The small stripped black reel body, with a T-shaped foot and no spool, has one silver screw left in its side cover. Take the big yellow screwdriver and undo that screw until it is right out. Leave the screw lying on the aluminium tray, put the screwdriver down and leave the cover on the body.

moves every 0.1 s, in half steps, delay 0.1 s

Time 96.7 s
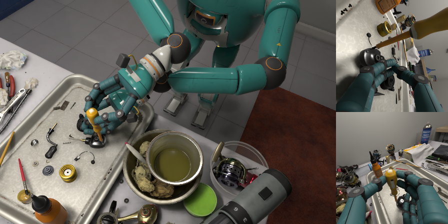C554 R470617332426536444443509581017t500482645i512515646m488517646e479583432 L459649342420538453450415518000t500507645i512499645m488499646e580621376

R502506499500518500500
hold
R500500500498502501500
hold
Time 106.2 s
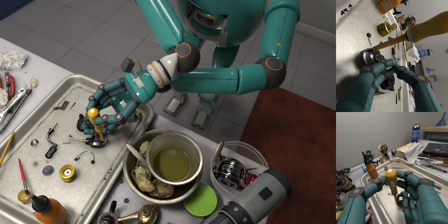C554 R470618333420537453453509588017t500482645i512515646m488517646e489587429 L459649342420537454450415518000t500507645i512499645m488499646e580621376

Rt500523489i500481492m500482493
hold
R500508500500496500500
R498508501500484500500
R496508500502470499500
R494508501502462499500
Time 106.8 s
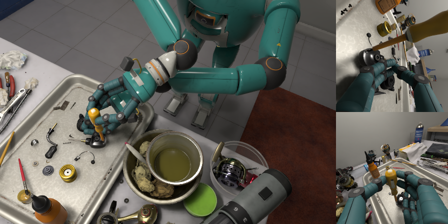C554 R471618333424536446446509583017t500482645i512515646m488516646e486585430 L459649342420537454450415518000t500507645i512499645m488499646e580621376

R494508501502460499500
R494508501502460499500e433474539
R494508501502460499500
R494508501502460499500
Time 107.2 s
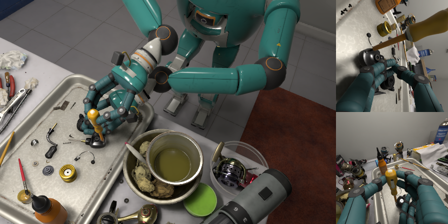C554 R470618333443536427424509564017t500482645i512515646m488516646e470579438 L459649342420537454450415518000t500507645i512499645m488499646e580621376

R494508501502460499500
R494508501502460499500
R494508501502460499500
R496508500502460499500
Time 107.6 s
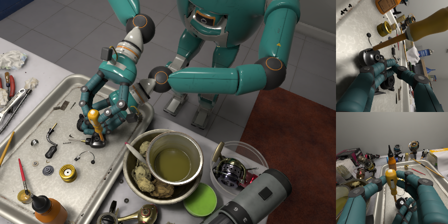C554 R469618333466536413408509539017t500482645i512515646m488516646e457577446 L459649342420537454450415518000t500507645i512499645m488499646e580621376

R495508498502460499500e459506534
R495508498500458500500e468502529
R493508499500460500500
R494508501502460499500 Li500499500
